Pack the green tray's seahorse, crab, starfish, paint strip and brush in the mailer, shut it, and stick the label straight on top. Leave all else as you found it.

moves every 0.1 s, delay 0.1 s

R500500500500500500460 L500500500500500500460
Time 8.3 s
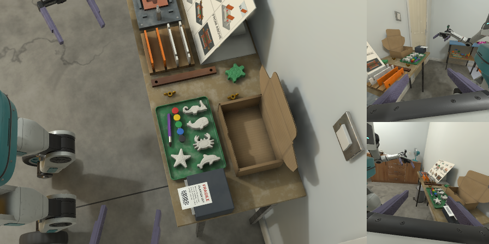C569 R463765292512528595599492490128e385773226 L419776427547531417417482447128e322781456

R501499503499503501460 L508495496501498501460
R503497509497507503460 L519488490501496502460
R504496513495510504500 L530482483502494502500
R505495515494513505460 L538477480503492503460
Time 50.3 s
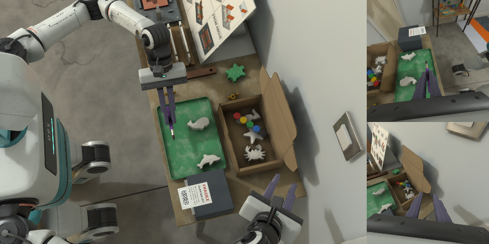C569 R560761307541564565585500447034e468752245 L488789360515579440403500476010e430766449

L546490491500484500500
L551497491500485500500
L552501492500485499500
L552501492500484499500
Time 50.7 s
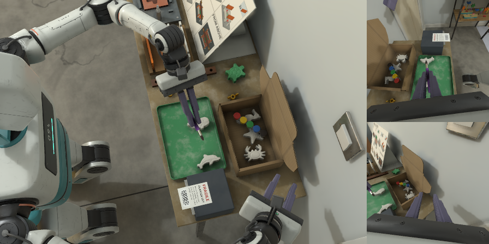C569 R560761307541564565585500447034e468752245 L510786356528579445411499454010e439762439

L552501492500484499500
L553501491500485499500
L553501492500485499500
L550501492500485499500
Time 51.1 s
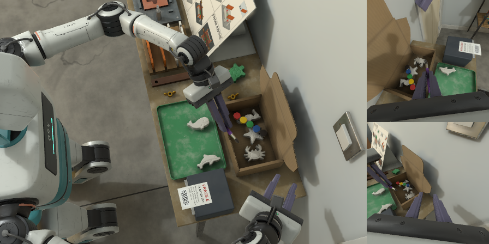C569 R560761307541564565585500447034e468752245 L532786352539579452423499436010e447757425

L543501494500487499500
L533501495500490499500
L519501498500494499500
hold
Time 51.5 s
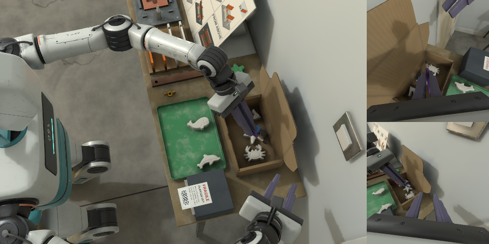C569 R560761307541564565585500447034e468752245 L546786350546579459434499425010e452754412

L501500501
hold
L500503500
L500514501500499500500
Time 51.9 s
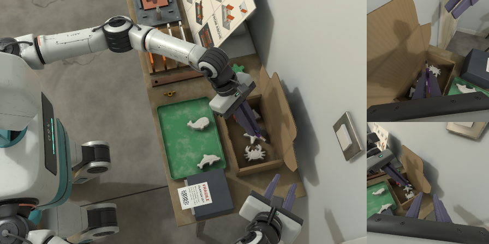C569 R560761307541564565585500447034e468752245 L546787350546578459434499425010e452754412

L500525502500498500500
L500531502
L500531500
L500524500
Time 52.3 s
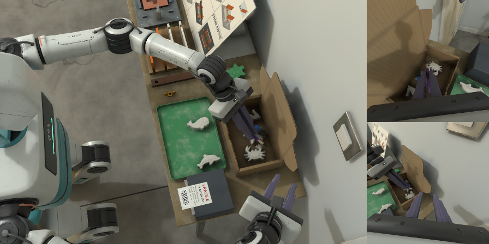C569 R560761307541564565585500447034e468752245 L546799350547578460435500424010e451761414

L500514500500500500507
L500505500
hold
hold
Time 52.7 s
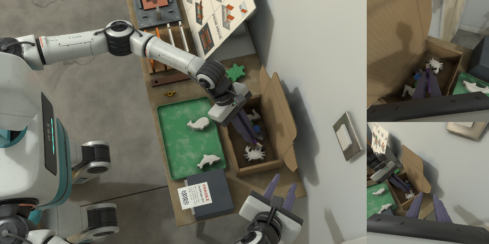C569 R560761307541564565585500447034e468752245 L546802350547578460435500424017e450762415

hold
hold
L500487501
L500471501
L498456503
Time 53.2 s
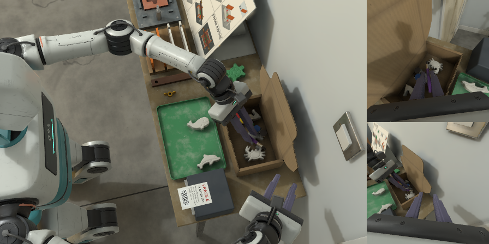C569 R560761307541564565585500447034e468752245 L547796351547578460435499424017e451759414

L495453509499499499517
L489457522498498498500
L483465534498497497500
L482470541497496496500
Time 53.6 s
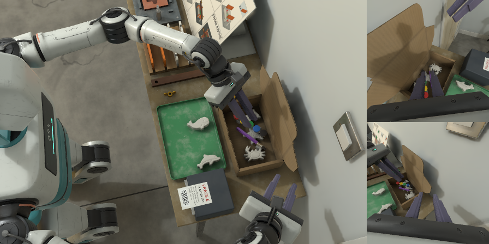C569 R560761307541564565585500447034e468752245 L542778360551576460438500422034e448753424

L484472542497496496500
L488475545497497496500
L494478547496497495500
L500483550496496495500
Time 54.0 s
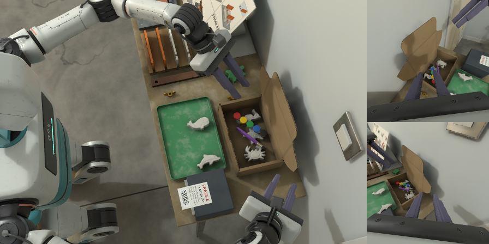C569 R560761307541564565585500447034e468752245 L537767379559570459442500418034e438753440

L504486550497496496500
L505488543498497497500
L504491533498498497500
L503495518
